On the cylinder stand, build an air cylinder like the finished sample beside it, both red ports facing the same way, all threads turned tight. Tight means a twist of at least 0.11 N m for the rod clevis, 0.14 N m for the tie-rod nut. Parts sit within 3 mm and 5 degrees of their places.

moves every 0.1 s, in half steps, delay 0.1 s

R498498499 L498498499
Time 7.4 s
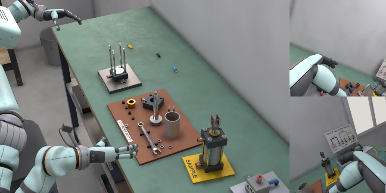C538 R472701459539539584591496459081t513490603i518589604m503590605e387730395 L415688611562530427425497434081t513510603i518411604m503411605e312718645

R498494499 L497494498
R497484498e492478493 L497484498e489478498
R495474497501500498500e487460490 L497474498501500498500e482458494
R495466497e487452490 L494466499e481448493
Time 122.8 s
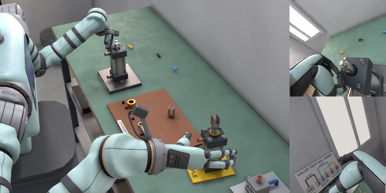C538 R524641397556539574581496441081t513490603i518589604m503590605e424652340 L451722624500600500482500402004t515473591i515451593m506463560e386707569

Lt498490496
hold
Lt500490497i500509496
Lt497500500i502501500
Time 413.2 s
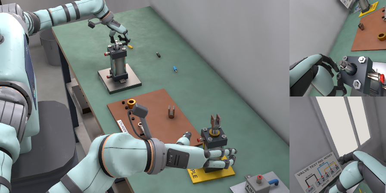C538 R524641397556539574581496441081t513490603i518589604m503590605e424652340 L463723629500600500402500518010t513477591i516445592m505464562e379678597

L500498500500494500500i499499499
L498498499500492500500
L498498499500494500500
Li499500500
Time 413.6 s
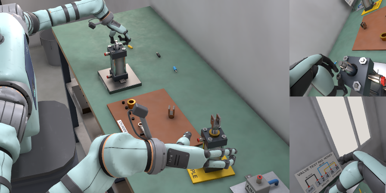C538 R524641397556539574581496441081t513490603i518589604m503590605e424652340 L463723629500600500401500513011t514477590i515444591m505464562e378678596

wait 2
Lt500496500i500503500
Lt501495500i501505500
hold
Li500505500
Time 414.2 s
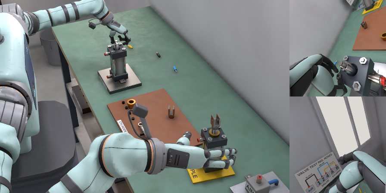C538 R524641397556539574581496441081t513490603i518589604m503590605e424652340 L463723629500600500401500513009t514476590i514445591m505464562e378678596

Lt500502499i500501499
Lt500496497i501507496m500500499
Lt501488493i503513492m501500497
Lt502481489i504519488
Li503515490m500500497
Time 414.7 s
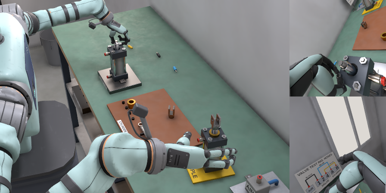C538 R524641397556539574581496441081t513490603i518589604m503590605e424652340 L463723629500600500401500513004t515473589i515450590m505464561e378678596

Lt503481489i503517490m500500497
Lt503480488i503517489
Lm500500497
L500498500i504518488
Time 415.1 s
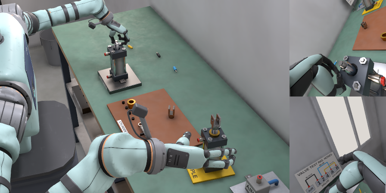C538 R524641397556539574581496441081t513490603i518589604m503590605e424652340 L463723629500600500401500513002t514472590i515451591m505464557e378678596

hold
Lm500500498
L500498500500502500500
L500498500500512500500
L500498500500522500500
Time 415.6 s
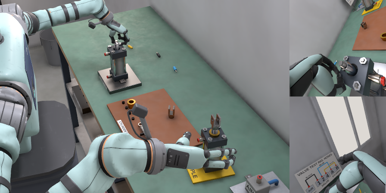C538 R524641397556539574581496441081t513490603i518589604m503590605e424652340 L463723629500600500401500513002t514472591i516451591m505464554e378678596

L500500500500526500500i504518487m500499499
L501500498500528500500
L501500498500528500500
L501500498500526500500
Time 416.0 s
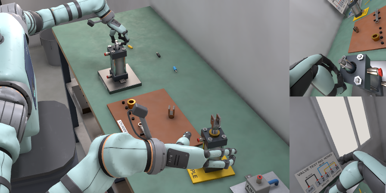C538 R524641397556539574581496441081t513490603i518589604m503590605e424652340 L463723629500600500404500529002t516472591i515451591m505463553e383678597

L501500498500526500500
L501500498500526500500
L501500498500528500500
L499500497500528500500
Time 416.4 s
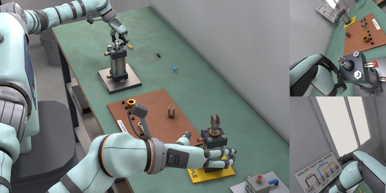C538 R524641397556539574581496441081t513490603i518589604m503590605e424652340 L463723629500600500412500548003t516472590i515451591m505463553e388677598

L499500497500526500500
L499500497502526501500
L499500497502528501500
L499502497500528500500
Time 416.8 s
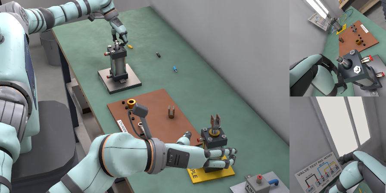C538 R524641397556539574581496441081t513490603i518589604m503590605e424652340 L463723629500600500425500566003t517472591i515451591m505463553e394675598

L498502496500528500500
L498502496500524500500
L498502496500514500500
Lt497480487i504518486m500499500
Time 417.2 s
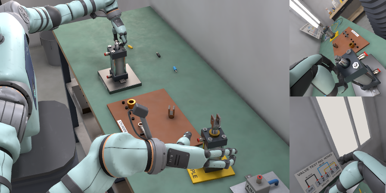C538 R524641397556539574581496441081t513490603i518589604m503590605e424652340 L463723629501600500440501580003t519473591i515451591m505463553e400673598

hold
hold
L498496499500500500500
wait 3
Lt498485491i503515489
Lt499494497i501506497
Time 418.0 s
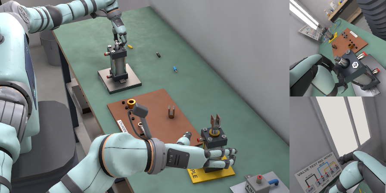C538 R524641397556539574581496441081t513490603i518589604m503590605e424652340 L463723629501600500441501581004t519472591i515451592m505462553e401673598

Lt500501500i500499500
hold
Lt500502500i500497500
Lt500503500i500497500
Lt499506500i499494500m500500501
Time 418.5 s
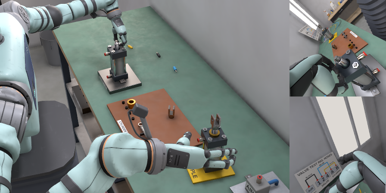C538 R524641397556539574581496441081t513490603i518589604m503590605e424652340 L463723629501600500441501581005t519474591i515449592m505462553e401673598

Lt497504500m500501504
Lt497502500i499497500m500500505
Lt497500500m500500505
Lm500500505
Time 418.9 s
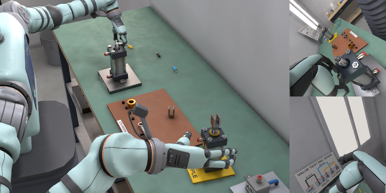C538 R524641397556539574581496441081t513490603i518589604m503590605e424652340 L463723629501600500441501581012t517478591i514444592m505463556e401673598

Lm500501504
Lm500501503
hold
Lm500500501
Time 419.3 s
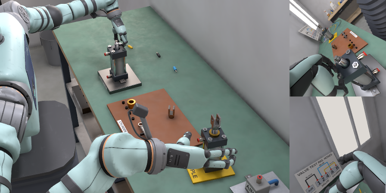C538 R524641397556539574581496441081t513490603i518589604m503590605e424652340 L463723629501600500441501581012t515478591i514444592m505463562e401673598

hold
L498500499500494500500
L498502499502488501500
L498500499500482500500
L498498499500476500500
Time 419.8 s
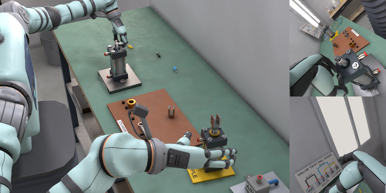C538 R524641397555539574581496441081t513490603i518589604m503590605e424652340 L463723628500600500436500577012t515478591i514444591m505463562e399674598

L499496502500472500500
L499496502500470500500
L500498500500470500500
L500498500500474500500
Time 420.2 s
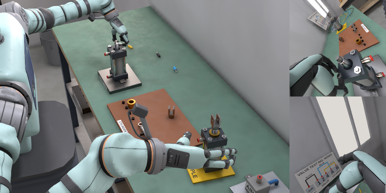C538 R524641397556539574581496441081t513490603i518589604m503590605e424652340 L463723629500600500421500561012t515478591i514444591m505463562e393675598

L498496499500480500500
L498496499499488497500
L500498500499494497500
L500498500500498500500
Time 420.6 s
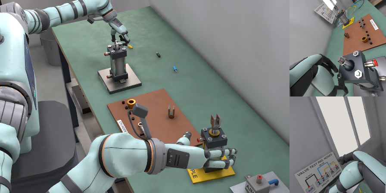C538 R524641397556539574581496441081t513490603i518589604m503590605e424652340 L463723629500600500414500551012t515478591i514444592m505463562e388677598

hold
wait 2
Lt499497500i500503500
Lt500495500i501505500
hold
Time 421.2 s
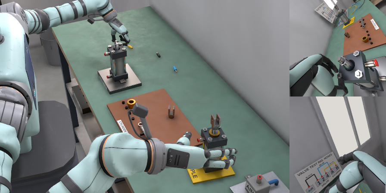C538 R524641397556539574581496441081t513490603i518589604m503590605e424652340 L463723629500600500413500550010t514477591i514445592m505463562e388677598

Li500505500
Lt500503500i501505500
Li501505500
Li501505500
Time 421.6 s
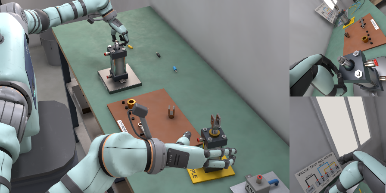C538 R524641397556539574581496441081t513490603i518589604m503590605e424652340 L463723629500600500413500550006t515475591i515451592m505463562e388677598

Lt501492497i501507496m500500499
Lt501483492i502513490m500500497
Lt503478488i504517486
Lt502480488m500500497
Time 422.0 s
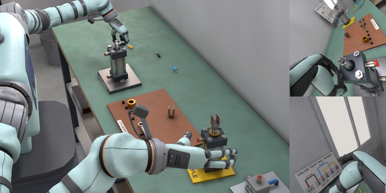C538 R525641397555539574581496441081t513490603i518589604m503590605e424652340 L463723629500600500413500550004t515474590i516453591m505463561e388677598

Lt502479487i504519485m500500497
hold
Lt503479487m500500497
hold
hold
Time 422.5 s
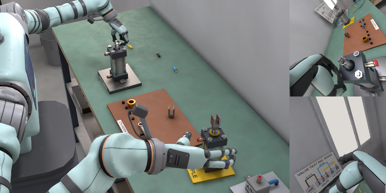C538 R524641397556539574581496441081t513490603i518589604m503590605e424652340 L463723629500600500413500550003t515473591i515453592m505463556e388677598

Lm500500498
hold
L498500499
Lm500499498
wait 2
L498500499500512500500
L498500499500522500500
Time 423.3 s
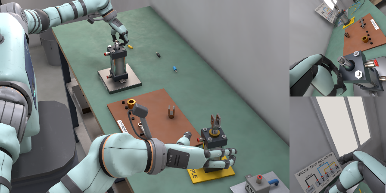C538 R524641397556539574581496441081t513490603i518589604m503590605e424652340 L463723629500600500413500550003t515473591i515453592m505462552e388677598

L498500499500526500500
L498500499500528500500
L498500499500528500500
L498502499500528500500
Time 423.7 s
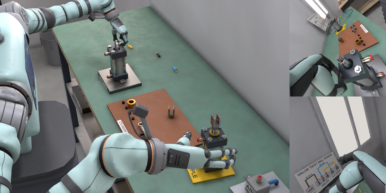C538 R524641397556539574581496441081t513490603i518589604m503590605e424652340 L463723629500600500426500567004t516473591i515452592m505462552e394675598

L497502498500528500500
L497502498500528500500
L497502498502528501500
L495502497502528501500
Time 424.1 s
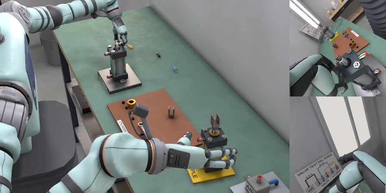C538 R525641397556539574581496441081t513490603i518589604m503590605e424652340 L464723629500600500441500581004t518474591i515452592m505462552e401673598

L495502497500518500500
hold
Lt498479486i505520483
hold
L497496498500500500500
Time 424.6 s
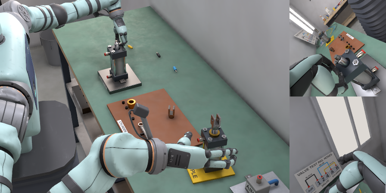C538 R525641397556539574581496441081t513490603i518589604m503590605e424652340 L464723629500600500450500586004t518474591i515452592m505462552e406672598

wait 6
Lt499479487i505521483
Lt500480488i505520484
Lt499490495i502511494
Lt501500500i500500499
Lt501501500i500499500
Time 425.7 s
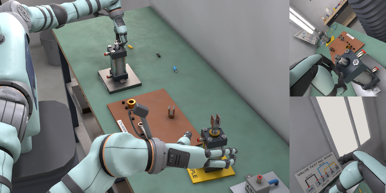C538 R525641397555539574581496441081t513490603i518589604m503590605e424652340 L464723629501600500449501586004t516473591i517452593m505462552e406671598

L495496497t501502500i498498500
L497496498t501503500i499497500
Lt501504500i499496500
Lt499506500i499492499m500501504
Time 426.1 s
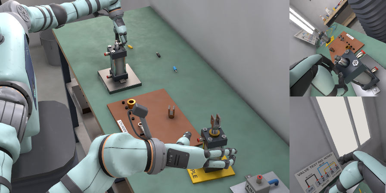C538 R524641397556539574581496441081t513490603i518589604m503590605e424652340 L464723629500600500450500586007t517475591i515450593m505462552e406671598

Lt498502500i499494499m500501505
Lm500500505
Lt499498500m500500505
Lt499499500m500500505
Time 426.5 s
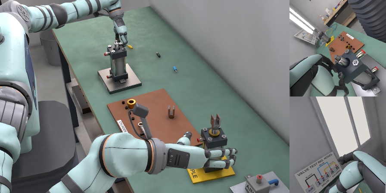C538 R525641397555539574581496441081t513490603i518589604m503590605e424652340 L464723629500600500450500586013t515479591i514443592m505463557e406671598

Li500501500
hold
Lm500500501
hold
L497498498500496500500
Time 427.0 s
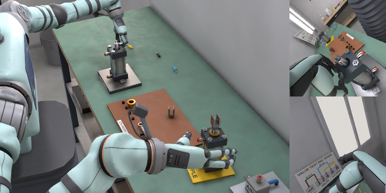C538 R524641397556539574581496441081t513490603i518589604m503590605e424652340 L464723629500600500450500586012t515478591i514444592m505463562e406671598

L495502497500492500500
L494502499500486500500
L496500500500478500500
L496498500500472500500i500499500
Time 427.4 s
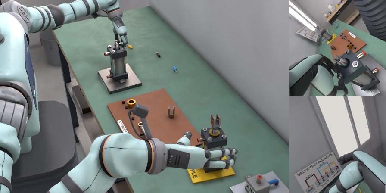C538 R524641397555539574581496441081t513490603i518589604m503590605e424652340 L463723628500600500442500582012t515478591i514444591m505463562e403673598

L496498500500470500500
L497498501500470500500
L497498501500472500500
L498498499500478500500
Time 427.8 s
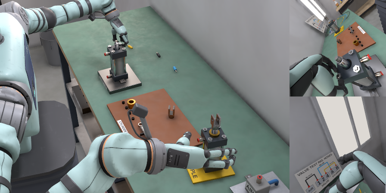C538 R524641397556539574581496441081t513490603i518589604m503590605e424652340 L463723628500600500425500567012t514478591i514443591m505463562e395675598

L499498497501484498500i500500501
L498498499501492498500
L498498499
hold
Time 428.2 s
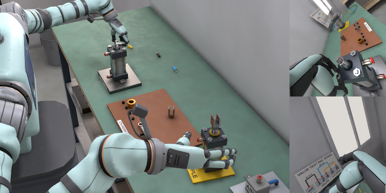C538 R524641397556539574581496441081t513490603i518589604m503590605e424652340 L463723628500600500419500559012t514478591i515444592m505463562e390676598

hold
Lt500496499i500503500
Lt500495499i500505500
Lt500495500
Lt500497500i500505500
Lt500503500i501505500
hold
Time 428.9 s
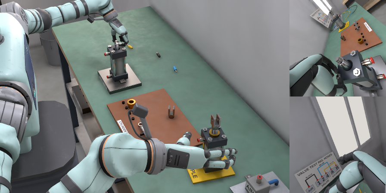C538 R524641397556539574581496441081t513490603i518589604m503590605e424652340 L463723628500600500419500559006t514474591i515449591m505463562e390676598

Lt500502500i500500501
Lt501491497i501507496m500500499
Lt502483492i503514491m500500497
Lt503479488i504518487
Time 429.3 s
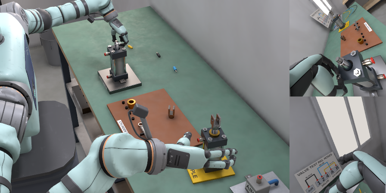C538 R524641397556539574581496441081t513490603i518589604m503590605e424652340 L463723628500600500419500559006t514476591i516451592m505463562e390676598

Li504517487m500500497
Lt503479488i505519487m500500497
Li505519486
Lm500500497
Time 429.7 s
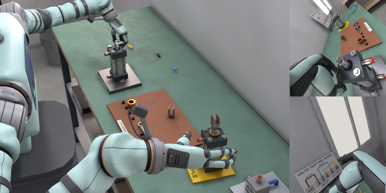C538 R524641397556539574581496441081t513490603i518589604m503590605e424652340 L463723628500600500419500559003t515473590i515452591m506463558e390676598

Lt503480487
L500498500500502500500
L500498500500512500500m500500498
L498498499500522500500
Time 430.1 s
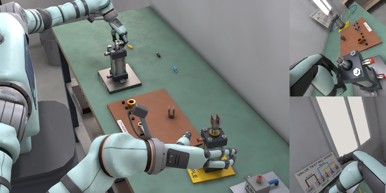C538 R524641397556539574581496441081t513490603i518589604m503590605e424652340 L463723628500600500420500560003t515473591i515452592m506463555e390676598

L498500499500528500500
L499500497500528500500i505520485m500499498
L499500497500528500500
L498500499500528500500
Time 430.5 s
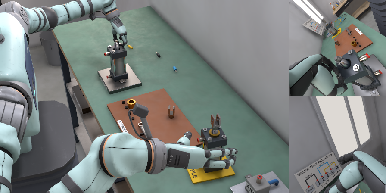C538 R524641397556539574581496441081t513490603i518589604m503590605e424652340 L463723628500600500432500573004t517473591i515452592m506463553e396674599

L497500498500528500500
L497500498500528500500
L497500498500528500500
L497500498500526500500
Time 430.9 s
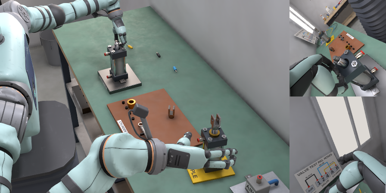C538 R525641397556539574581496441081t513490603i518589604m503590605e424652340 L463723628500600500451500587004t519473591i515451592m506462552e404672598

Lt498479487
L498500499500504500500
hold
hold
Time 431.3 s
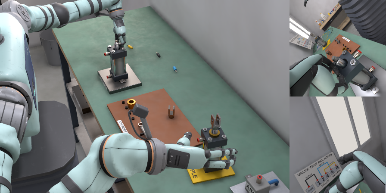C538 R524641397555539574581496441081t513490603i518589604m503590605e424652340 L463723628500600500459500591004t519473591i515452592m506462552e408671598

Lt498485492i503515490
Lt499495498i501505498
Lt500501500i500499500
Lt500502500
L497500501t500502500i499497500
Lt500503500i499496500
Lt499506500i499492500m500501502
Lt497506500i499491500m500501506
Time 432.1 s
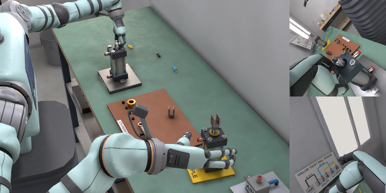C538 R524641397556539574581496441081t513490603i518589604m503590605e424652340 L463723628500600500459500591007t519476590i515449591m506462552e408671598

Lt496503500m500501507
Lt496499500i499494501m500501506
Lm500500504
Lt499498500m500500503
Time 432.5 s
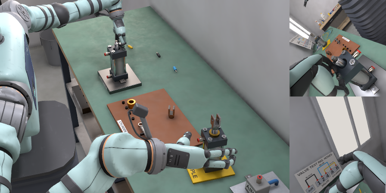C538 R524641397556539574581496441081t513490603i518589604m503590605e424652340 L463723628500600500459500591014t515479590i514442591m506464560e408671598

Li500499501
hold
Li500500501
L498494499
L498478499t500495499i501505499m500500499
L498460499t501490496i502510496m500500497
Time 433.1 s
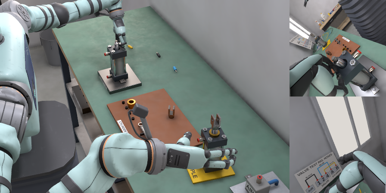C538 R524641397556539574581496441081t513490603i518589604m503590605e424652340 L463722628500600500459500591013t515478590i514441592m506464562e408671598

L498444496t501488496i502511495
L494438494500496500500t499504501i499498501m500500502
L493458491500484500500t499508503
L494480490498474499500
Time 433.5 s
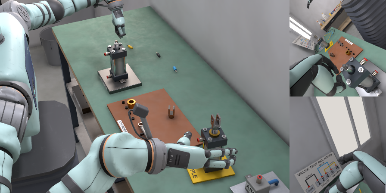C538 R524641397555539574581496441081t513490603i518589604m503590605e424652340 L462711627500600501456499590003t515471588i515448589m506464561e403668600

L494490490498468499500
L494496490500464500500
L493496489500464500500
L492496486498464499500
